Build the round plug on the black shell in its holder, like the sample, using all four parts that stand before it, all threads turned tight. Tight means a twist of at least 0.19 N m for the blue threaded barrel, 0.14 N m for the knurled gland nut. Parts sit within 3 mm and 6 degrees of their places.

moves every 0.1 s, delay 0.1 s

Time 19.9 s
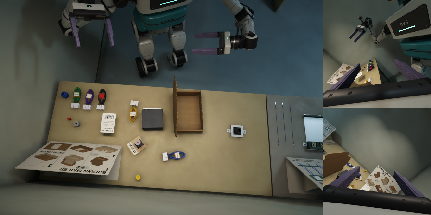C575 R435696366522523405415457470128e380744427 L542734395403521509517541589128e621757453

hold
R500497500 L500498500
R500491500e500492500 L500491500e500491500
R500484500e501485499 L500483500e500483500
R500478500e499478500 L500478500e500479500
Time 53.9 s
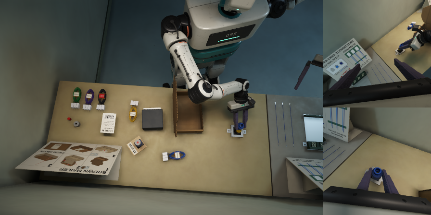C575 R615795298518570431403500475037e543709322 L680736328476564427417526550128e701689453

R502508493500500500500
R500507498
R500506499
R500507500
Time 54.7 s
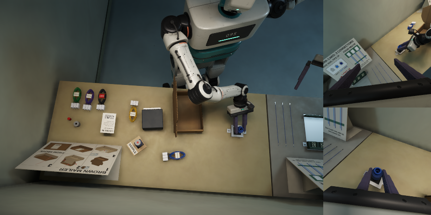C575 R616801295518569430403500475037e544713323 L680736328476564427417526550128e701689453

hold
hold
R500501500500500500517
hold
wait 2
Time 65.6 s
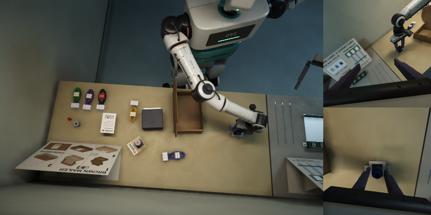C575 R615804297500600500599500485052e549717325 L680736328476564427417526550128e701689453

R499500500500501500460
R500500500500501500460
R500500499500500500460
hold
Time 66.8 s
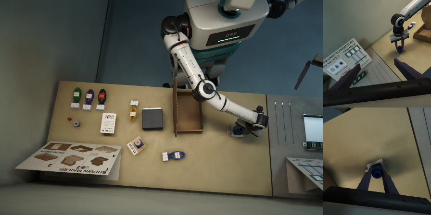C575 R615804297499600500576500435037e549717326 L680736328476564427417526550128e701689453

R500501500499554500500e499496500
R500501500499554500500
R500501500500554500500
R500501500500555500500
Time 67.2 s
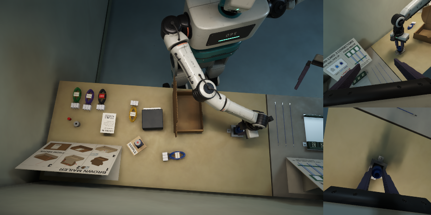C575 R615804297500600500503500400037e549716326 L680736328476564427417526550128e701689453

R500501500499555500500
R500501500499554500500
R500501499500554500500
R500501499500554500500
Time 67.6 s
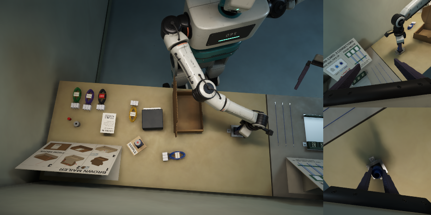C575 R615804297500600500428500431037e549716325 L680736329476564427417526550128e701689453

R500501499499554500500
R500501499499554500500
R499501499500555500500
R499501499500555500500
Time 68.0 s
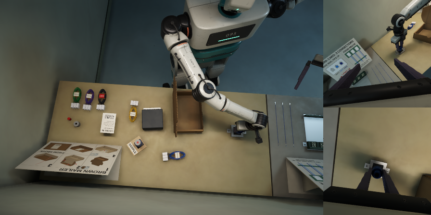C575 R615804297500600500400500507037e549716325 L680736329476564427417526550128e701689453

R499501499500554501500
R499501499500554501500
R499501500500554501500
R499501500500554500500
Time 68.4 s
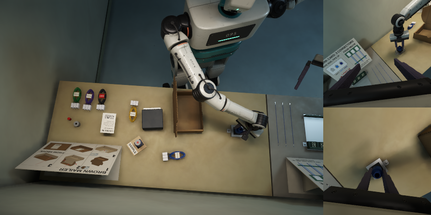C575 R615804297500600500439500579037e549716325 L680736329476564427417526550128e701689453

R499501500500551500500
R499501500500531501500
R499501500500510501500
hold
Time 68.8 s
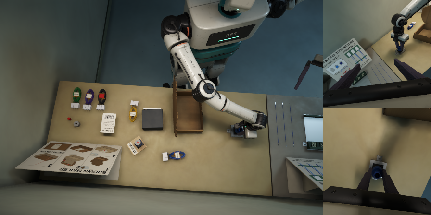C575 R615804297500600500502500600037e549716325 L680736328476564427417526550128e701689453

hold
R499501500500500500515
hold
hold
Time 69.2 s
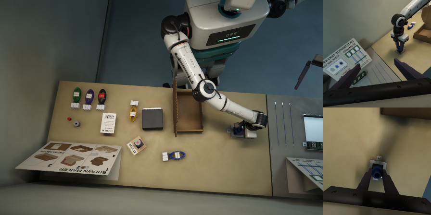C575 R615804297501600500504500600037e549716325 L680736328476564427417526550128e701689453

hold
R501500501500496501500
R501500501500477501500
R500500500500456500500
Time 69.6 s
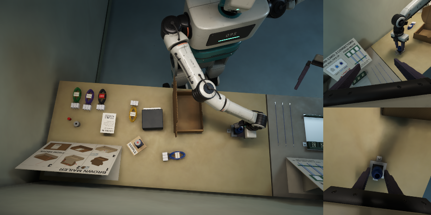C575 R615804297500600500502500600052e549716325 L680736328476564427417526550128e701689453

R500499499501447500500
R500500500501446500500
R501500501500446500500
R500500500500446499500
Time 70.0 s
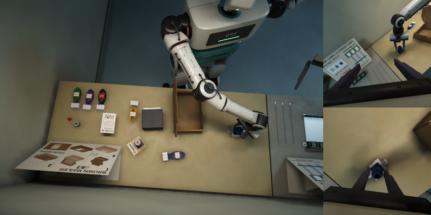C575 R615804297499600500426499567052e549716326 L680736328476564427417526550128e701689453

R500499499500446499500
R500500499500446500500
R500500500499446500500
R500500501500446500500
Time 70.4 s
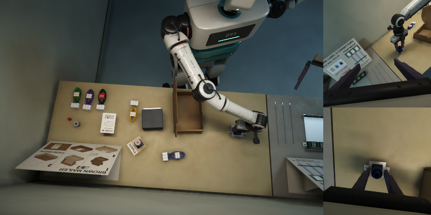C575 R615804297500600500400500501052e549717326 L680736328476564427417526550128e701689453

R500500499500446500500
R501500500500446500500
R500500500500445500500
R500500500500445500500
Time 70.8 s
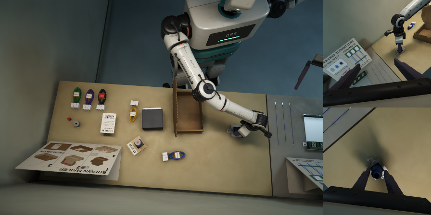C575 R615804297500600500432500426052e549717326 L680736328476564427417526550128e701689453

R500500500500446500500
R500500500500446500500
R500500500500446500500
R500500500500446500500
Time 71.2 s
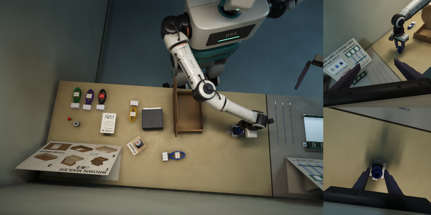C575 R615804297500600500510500401052e549717325 L680736328476564427417526550128e701689453

R500499500500446500500
R500499500501446500500
R500500500500446501500
R500501500500450500500
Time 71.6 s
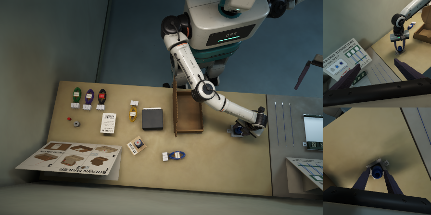C575 R615804297500600500586500449052e549717325 L680736328476564427417526550128e701689453

R500500500500469500500
hold
hold
R500500500500500500460
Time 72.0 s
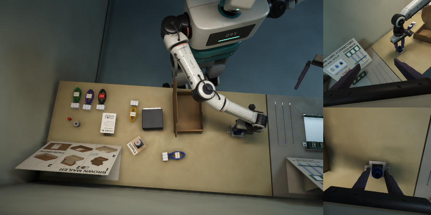C575 R615804297500600500599500485052e548717325 L680736328476564427417526550128e701689453

R500500500500500500460
R500500500500500500460
R500500500500500500460
R500500500500504500500
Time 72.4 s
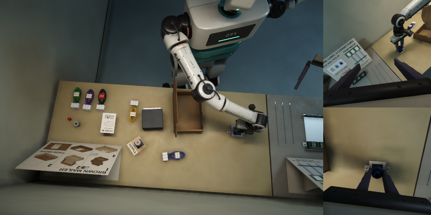C575 R615804297500600500599500485037e548717325 L680736328476564427417526550128e701689453

R500501500500523500500
R500501500500544500500
R500501500500553500500
R500501500500554500500
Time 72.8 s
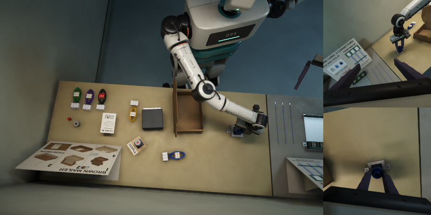C575 R615804297500600500588500452037e549717326 L680736328476564427417526550128e701689453

R500501500500554500500
R499501500500554500500
R499501500500554500500
R499501500500554500500e502496499
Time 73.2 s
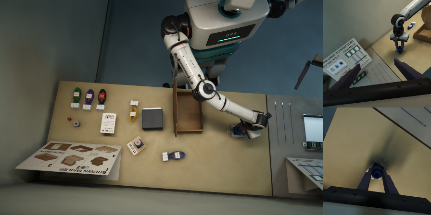C575 R615804297500600500523500403037e549717326 L680736328476564427417526550128e701689453

R500501500500555500500
R500501500500555500500
R499501500500554500500
R499501500500554500500
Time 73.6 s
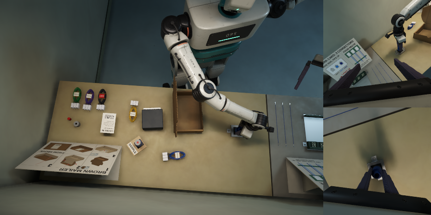C575 R615804297500600500443500418037e549716325 L680736328476564427417526550128e701689453

R499501500500554501500
R500501500500554501500
R500501500500554501500
R499501500500554500500
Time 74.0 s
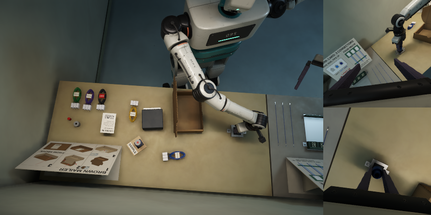C575 R615804297500600500400500497037e549716326 L680736328476564427417526550128e701689453

R499501500500555500500
R499501500500555501500
R500501500500554501500
R500501500500554500500
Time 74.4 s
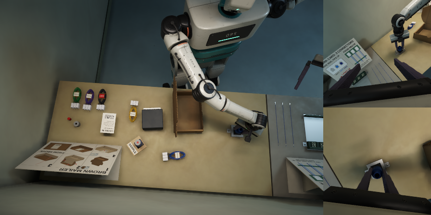C575 R615804297500600500424500565037e549716325 L680736328476564427417526550128e701689453

R499501500500554500500
R500501500500551500500
R500501500500531500500
R500501500500510500500
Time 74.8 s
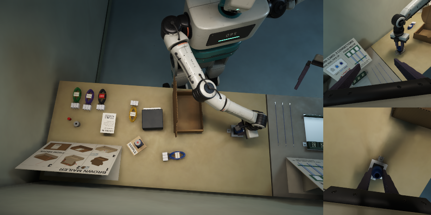C575 R615804297500600500500500600037e549715325 L680736329476564427417526550128e701689453

hold
hold
R500501500500500500515
hold
hold
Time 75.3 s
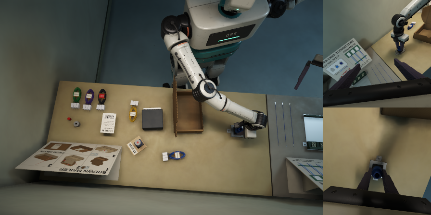C575 R615804297500600500504500600037e549715325 L680736328476564427417526550128e701689453

hold
R500499500500496500500
R500499500500477500500
R501499500500457500500
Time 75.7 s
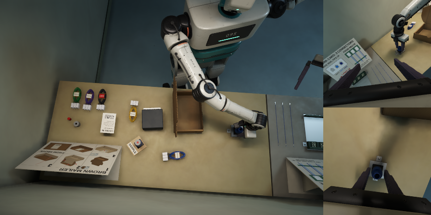C575 R615805297500600500502500600052e549715325 L680736328476564427417526550128e701689453

R501500500500449500500
R500500500500447500500
R500500500500447501500
R500500500500447501500
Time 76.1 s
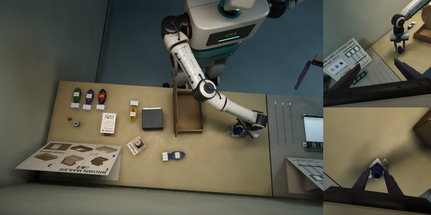C575 R615804297500600500435500576052e549716325 L680736328476564427417526550128e701689453

R500500500500447500500
R500500500500448500500
R500500500500448500500
R500500500500447500500
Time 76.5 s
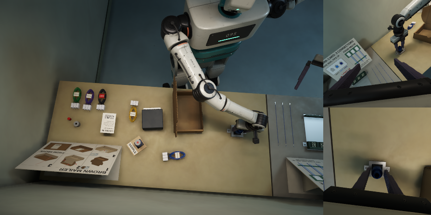C575 R615804297499600500400500505052e549716326 L680736328476564427417526550128e701689453

R500500500500447500500
R500500500501447500500
R500500500501447500500
R500500500500448500500
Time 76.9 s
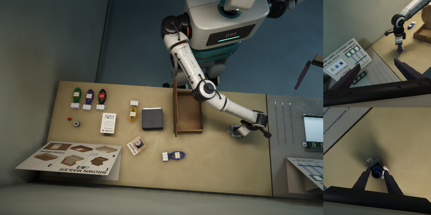C575 R615804297500600500436500423052e549717326 L680736328476564427417526550128e701689453

R500500500500448500500
R500500499500447500500
R500500500500447500500
R500500500500447500500
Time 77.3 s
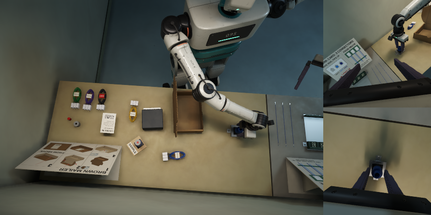C575 R615804297500600500501500400052e549717326 L680736328476564427417526550128e701689453

R500500500500447500500
R500500500501448500500
R500500500501448500500
R501500500500447500500
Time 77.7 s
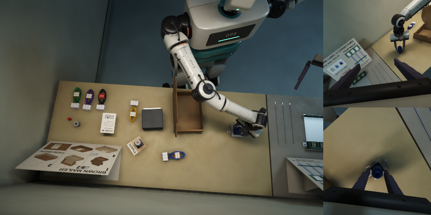C575 R615804297500600500580500440052e549717326 L680736328476564427417526550128e701689453

R500500500500447500500
R500500500500451500500
R500500500500470500500
R500500500500490500500
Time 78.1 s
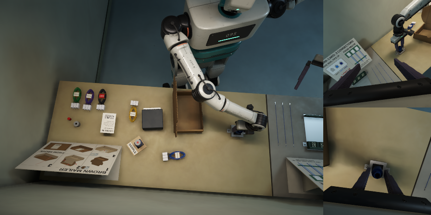C575 R615804297500600500600500505052e549717326 L680736328476564427417526550128e701689453

hold
R500500500500500500460
R500500500500500500460
R500500500500501500460
hold
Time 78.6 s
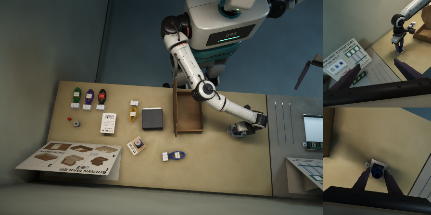C575 R615804297500600500599500514052e549717325 L680736328476564427417526550128e701689453

R500500500500500500460
R500500500500500500490
R500500500500500500490
R500500500500500500490
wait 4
R500500500500522500500
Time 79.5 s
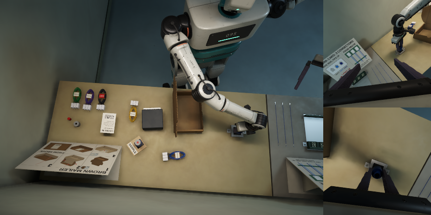C575 R615804297500600500599500513037e549717326 L680736328476564427417526550128e701689453

R500501500500544500500
R500501500500551500500
R499501500500551500500
R499501500500551500500
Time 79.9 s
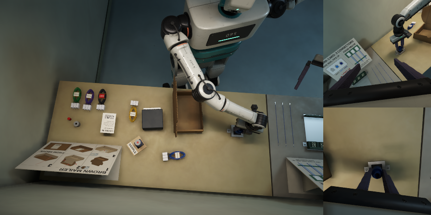C575 R615804297500600500592500461037e549717326 L680736328476564427417526550128e701689453

R499501500500552500500
R500501500500552500500
R500501500500551500500
R499501500500551500500
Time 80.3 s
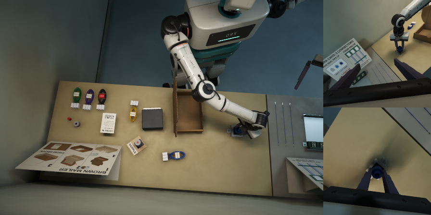C575 R615805297500600500537500407037e549717326 L680736328476564427417526550128e701689453

R499501500500552500500
R499501500500552500500
R500501500500552501500e503497502
R500501500500551501500
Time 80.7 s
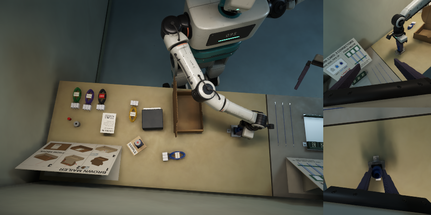C575 R615805297500600500460500408037e548717325 L680736328476564427417526550128e701689453

R499501500500551500500
R499501500500552500500
R499501500500552500500
R500501500500551500500
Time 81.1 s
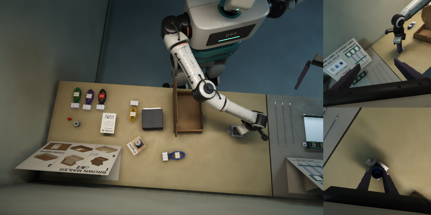C575 R615805297500600500406500465037e549716326 L680736328476564427417526550128e701689453

R500501500500551500500
R500501500500552501500
R500501500500552500500
R499501500500551500500
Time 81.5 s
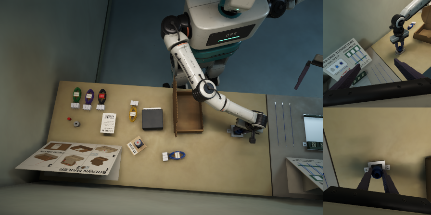C575 R615805297500600500409500542037e549716326 L680736328476564427417526550128e701689453

R500500500500550500500
R500500500500543500500
R499500500500534500500
R499500500500523500500
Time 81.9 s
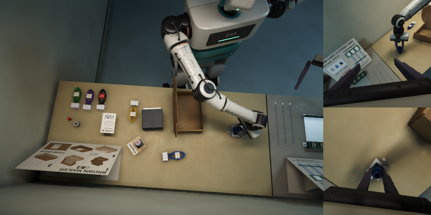C575 R615805297500600500459500591036e549716325 L680736328476564427417526550128e701689453

R499501500500515500500
R500501500
hold
R500500500500502500500
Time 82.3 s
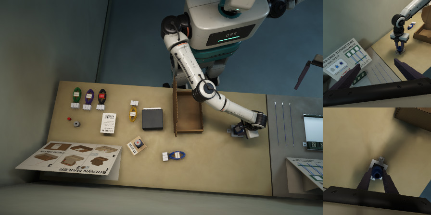C575 R615805297500600500480500598037e549716325 L680736328476564427417526550128e701689453

hold
hold
R500500500500502500521
hold
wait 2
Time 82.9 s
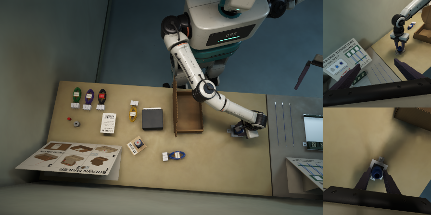C575 R615805297500600500482500598055e549716325 L680736328476564427417526550128e701689453

hold
hold
R501490500500499500500
R500478499499499499500
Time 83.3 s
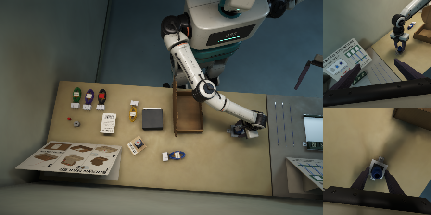C575 R615804297500600500482500598058e549716325 L680736328476564427417526550128e701689453

R494463495497498498500
R486453490495497497500
R477451483493496496500
R468455478492495496500e453464488
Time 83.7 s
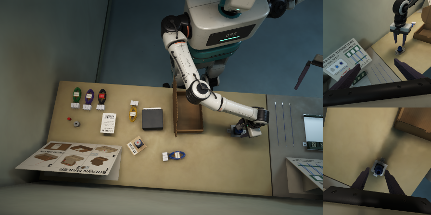C575 R611787294504600493479508597058e540706321 L680736328476564427417526550128e701689453

R462460474491494495500e448470491
R459464473490494495496e445478495
R457466472490494495500e445482500
R456468473490494496491e445485505
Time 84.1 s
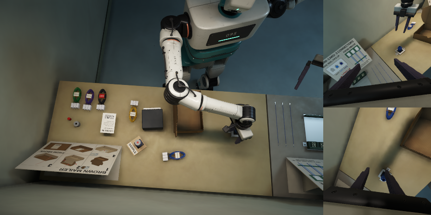C575 R594769282513597479471524593058e517693316 L680736328476564427417526550128e701689453

R453470475490494496500e443488510
R452471478489494496496
R449473481489495496500
R448474484489495496495
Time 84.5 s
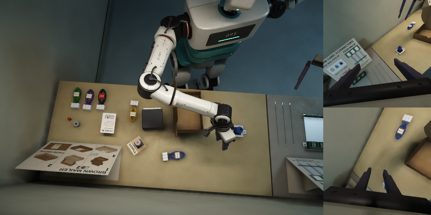C575 R573756272522591464465542584045e491687321 L680736328476564427417526550128e701689453

R446476488489494497500
R445478492490494498496
R443482496491495498500e449509540
R442487499491495499500e453512544
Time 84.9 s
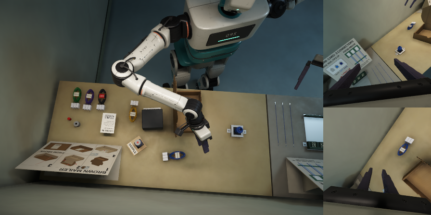C575 R548745267531582452461557573036e465690334 L680736328476564427417526550128e701689453

R441492503492495501500e459515546
R440496505493496502500
R440500507494497503500
R440504508495497504500
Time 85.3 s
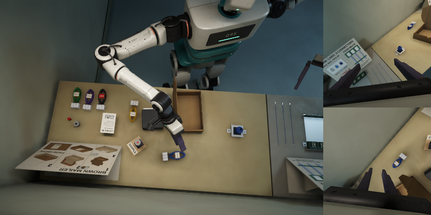C575 R518742269533576444455565561036e443699360 L680736328476564427417526550128e701689453

R440507510495498505500
R441510512496498505500
R441511513497498506500
R441513514497498507500e495518539
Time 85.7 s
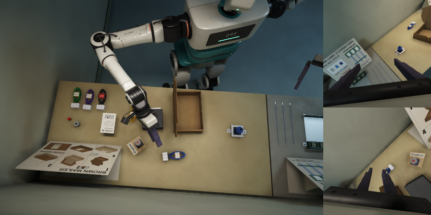C575 R492746274530574440448565555036e437707380 L680736328476564427417526550128e701689453

R442515515497498508500
R444516517497498509500
R443518519498499509500
R444519519498499509500
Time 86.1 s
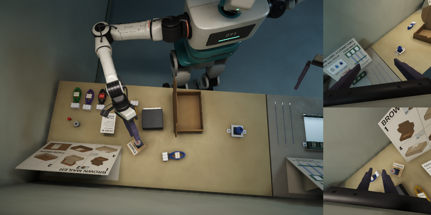C575 R469752281523574437439561551036e436712393 L680736328476564427417526550128e701689453

R444519520498499510500e504510530
R444520521498499511500e506513529
R445521522498499512500e507511527
R446521522498500512500e507507524
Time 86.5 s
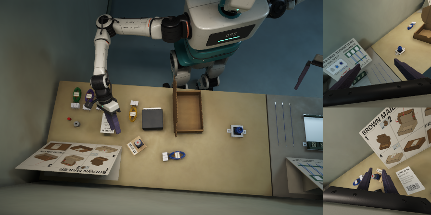C575 R444761290513575435430553547036e438717407 L680736328476564427417526550128e701689453

R446522523498500512500e507507522
R446522524498499512500e507507519
R447523524499499512500e507508516
R447523524499500513500e507509513
